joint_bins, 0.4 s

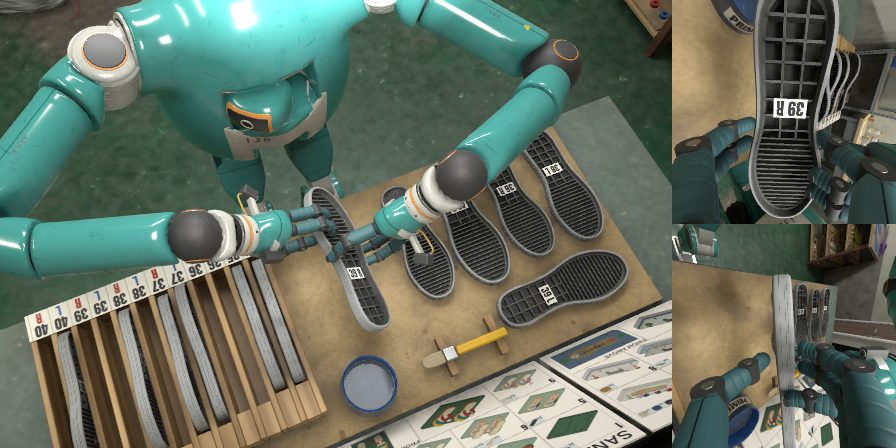R joints 93 71 -69 124 114 -44 -25, 387 -19 218, 0 72 -69, -2 69 72, 30, tips 0 -24 146, 12 23 147, -12 23 147. L joints 75 58 -47 112 -76 63 -26, 435 21 196, -2 -70 -71, 1 -71 70, 65, tips 0 43 145, 12 -38 146, -12 -41 147. Torso joints 460. Base. Camera 727 -110 1118, -35 13 -93, 38 92 -2

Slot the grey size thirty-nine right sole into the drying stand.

128 127 128 128 127 128 129 35 128 134 128 128 123 128 128 123 128 128 128 128 128 128 128 128 103 128 128 128 128 128 128 128 128 128 128 128 128 128
